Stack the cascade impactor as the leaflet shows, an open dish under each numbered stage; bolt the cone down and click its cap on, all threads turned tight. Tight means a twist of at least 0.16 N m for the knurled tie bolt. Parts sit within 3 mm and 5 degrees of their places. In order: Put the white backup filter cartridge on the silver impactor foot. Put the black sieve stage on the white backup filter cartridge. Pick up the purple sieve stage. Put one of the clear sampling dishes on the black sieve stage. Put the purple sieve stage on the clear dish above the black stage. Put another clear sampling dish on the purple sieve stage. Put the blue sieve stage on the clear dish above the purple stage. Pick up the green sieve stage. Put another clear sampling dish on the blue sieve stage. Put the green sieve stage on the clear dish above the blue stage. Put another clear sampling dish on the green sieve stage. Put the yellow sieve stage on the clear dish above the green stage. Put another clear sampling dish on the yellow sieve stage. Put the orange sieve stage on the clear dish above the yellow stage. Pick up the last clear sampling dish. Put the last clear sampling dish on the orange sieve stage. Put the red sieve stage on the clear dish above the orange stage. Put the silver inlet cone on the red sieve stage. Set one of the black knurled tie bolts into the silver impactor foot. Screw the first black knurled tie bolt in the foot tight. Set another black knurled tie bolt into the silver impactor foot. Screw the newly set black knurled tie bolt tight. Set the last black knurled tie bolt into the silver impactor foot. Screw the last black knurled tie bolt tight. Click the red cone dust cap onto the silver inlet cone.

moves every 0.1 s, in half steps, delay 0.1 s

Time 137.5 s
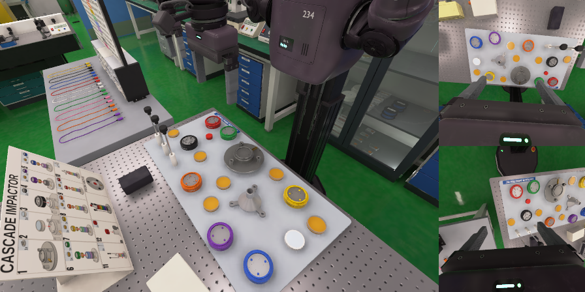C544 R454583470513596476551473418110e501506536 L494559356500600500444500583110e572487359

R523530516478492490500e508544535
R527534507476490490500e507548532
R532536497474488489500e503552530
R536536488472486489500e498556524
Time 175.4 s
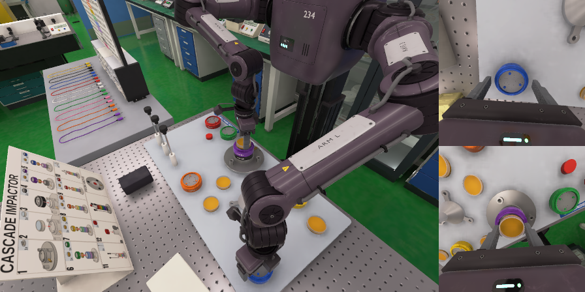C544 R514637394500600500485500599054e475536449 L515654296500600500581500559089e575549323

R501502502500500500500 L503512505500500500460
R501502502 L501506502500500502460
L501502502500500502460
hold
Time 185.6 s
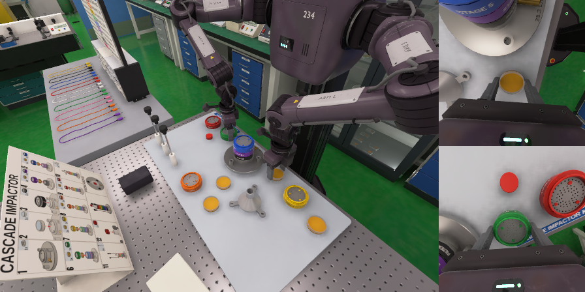C544 R500658432500600500485500599076e465547482 L542658372500600500582500557054e578548322

hold
L502498500500500500500
hold
hold
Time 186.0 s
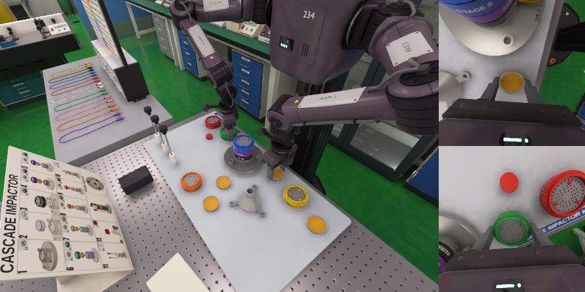C544 R500658432500600500485500599076e465547482 L542658372500600500582500557054e578548322

L501476502
L501448502
L497424503
L491410510e503446503
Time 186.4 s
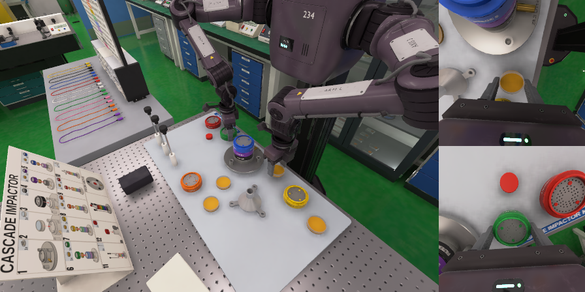C544 R500658432500600500485500599076e465547482 L542651373500600500582500557054e580545322

L476410521500502500500
L459420533
L444440546500502498500
L433458554
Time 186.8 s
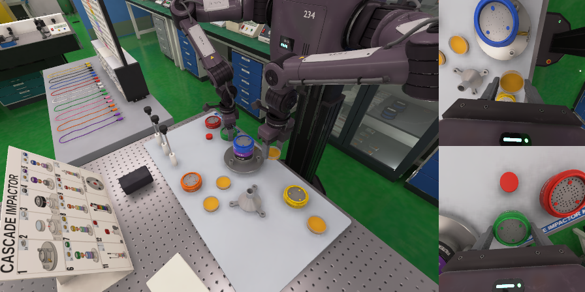C544 R500658432500600500485500599076e465547482 L535632378499600500583501556054e577535324

L429470557500502500500e420468550
L429476557e424460558
L439484549e438478551
L451492540e454496538
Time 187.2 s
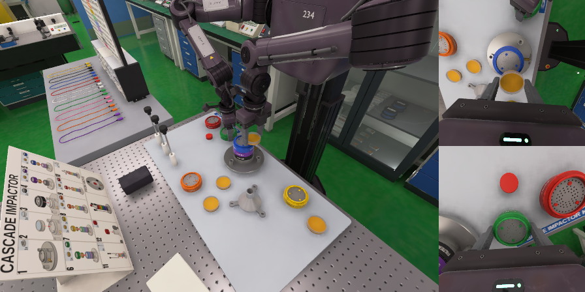C544 R500658432500600500485500599076e465547482 L519626390500600500583500555054e561528334

L472506522
L490516508500502502500
L500514502
L504508501
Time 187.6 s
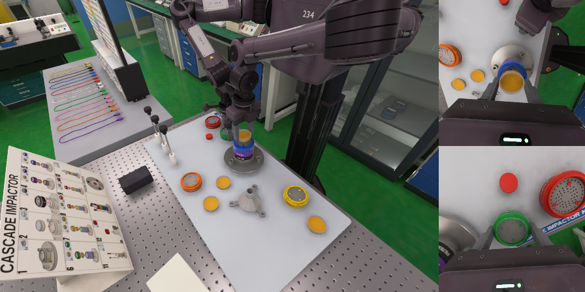C544 R500658432500600500485500599076e465547482 L513628394500600499584500555054e553528340

hold
hold
hold
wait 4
L502508499
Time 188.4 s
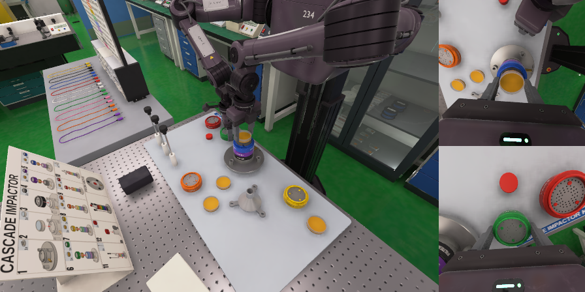C544 R500658432500600500485500599076e465547482 L513629394500600500584501555054e553529340

L504516499
L504518501
L502514500500500500512
L502510500
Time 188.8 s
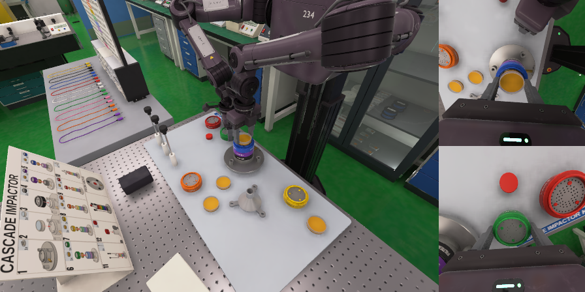C544 R500658432500600500485500599076e465547482 L514632394500600500584500555054e552530340

hold
hold
hold
hold
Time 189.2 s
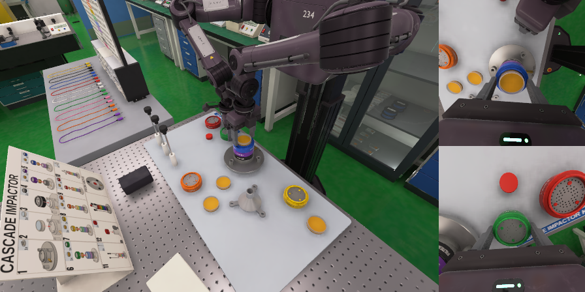C544 R500658432500600500485500599076e465547482 L514633394500600499584500555066e552531340

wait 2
R502470500 L500474498
R502440499 L496452491500500500503
R507414489 L478462462
R511400480e505440497 L461486433e522488485
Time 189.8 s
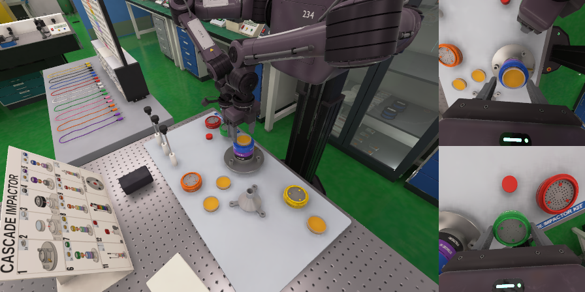C544 R500650432500600500485500599076e465543484 L512627392500600500584501555066e554529339

R516402461e510440476 L450504416e515498487
R522412442e511450455 L447516413e508506492
R529428425e516462434 L449524413e499514496
R533444413e520472418 L450528416e491518502
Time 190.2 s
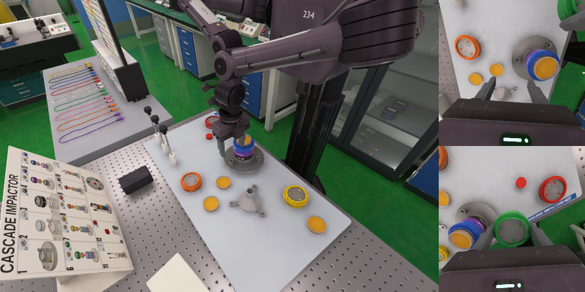C544 R504630422500600500485500599076e467531479 L501629374500600500584500555069e557528337

R537464408e526480410 L453534421e484524506
R539480407e537472406 L455540423e479528509
R535494416e539480417 L454546425e474534514
R527504430e533498434 L457548430
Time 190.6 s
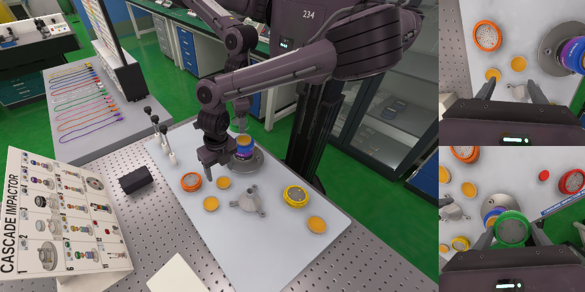C544 R511623401500600501485499599076e473525460 L490637356500600500584500555069e554532337

R516514459 L464546444
R506520485 L471540458
R502516500 L483532477
R501508504 L494524492
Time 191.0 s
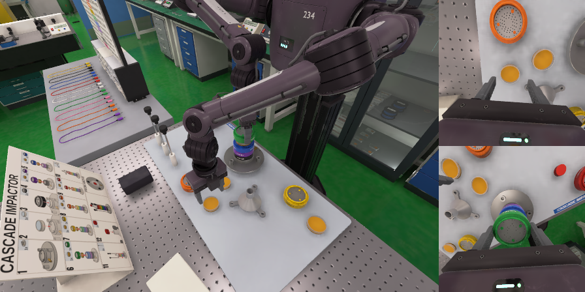C544 R514627393500600501485499599076e478526450 L482647344500600500584500555069e549540341

L500512500
hold
hold
hold
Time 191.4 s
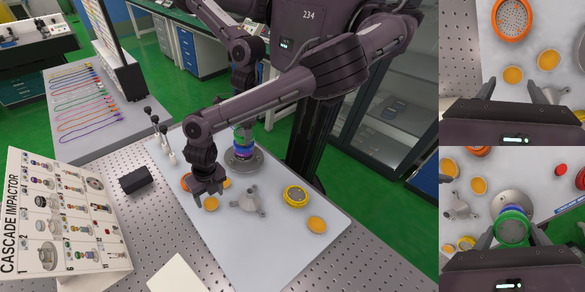C544 R514627393500600500485500599076e477527449 L482650343500600500584500555069e548543342

hold
hold
R501498504 L501498504
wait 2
L501498502
hold
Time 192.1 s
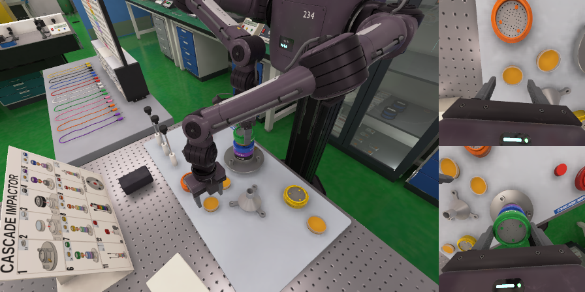C544 R514627394500600500485500599076e477527450 L482650344500600500584500555069e548543342

hold
R501512502 L503514505
R501524502 L502528507
R501524502 L503530505
R500516502 L501524502
